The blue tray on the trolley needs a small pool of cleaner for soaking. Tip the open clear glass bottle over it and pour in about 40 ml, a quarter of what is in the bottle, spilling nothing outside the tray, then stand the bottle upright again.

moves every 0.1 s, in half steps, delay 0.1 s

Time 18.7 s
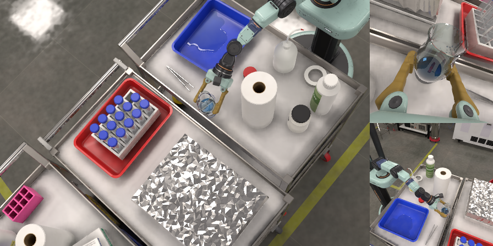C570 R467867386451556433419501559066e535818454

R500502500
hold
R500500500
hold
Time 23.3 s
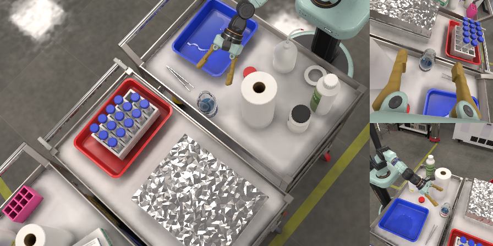C570 R476832399451556433419500559100e548789465

done
